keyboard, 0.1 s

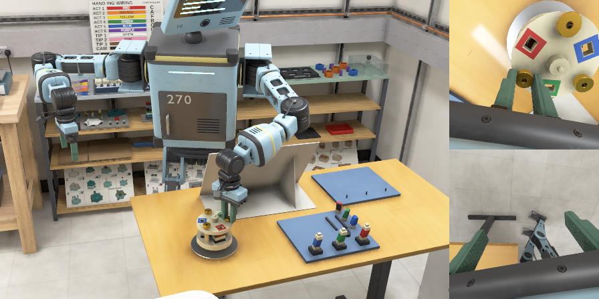R -548 849 1651, -1 100 0, -55 -1 84, 110. L 36 951 1393, 1 100 1, -77 0 64, 22. Base. Camera 1074, 1 45 89, 100 -2 0

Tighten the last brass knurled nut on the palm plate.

L> e12 x10
